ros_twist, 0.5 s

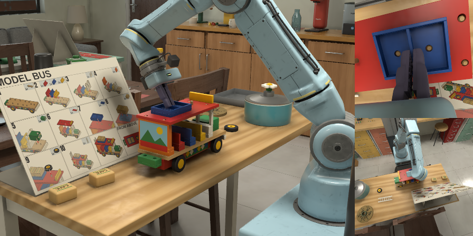R 487 77 176, -53 -1 -85, -2 100 0, 3. Camera -273 1010 485, 59 -76 -28, -79 -62 0

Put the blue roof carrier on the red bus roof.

twist: {linear: {x: 0.000, y: 0.003, z: 0.002}, angular: {x: 0.00, y: 0.00, z: 0.00}}
gripper: {position: 0.014}
